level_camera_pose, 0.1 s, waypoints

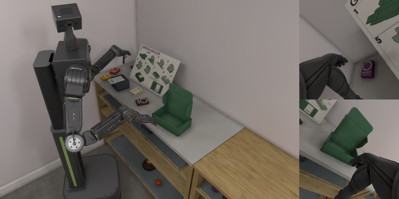R -17 953 1031, 16 98 8, 89 -17 42, 81, tips 13 -10 103, 18 89 104, 3 90 106, -10 90 102, -24 88 86. L -195 923 1840, 12 95 28, -41 31 -86, 81, tips 13 14 100, 18 -95 101, 3 -96 102, -11 -98 98, -23 -95 81. Base. Camera 1053, 0 59 81, 100 0 0
R496738508516598508589483542081t500500500i500500500m500500500r500500500l500500500 L451731710512595528459531414081t500500500i500500500m500500500r500500500l500500500 B500500500

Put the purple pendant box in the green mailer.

Ri501501500 L460736723512598514427518434081t500503499i500498499m500499499
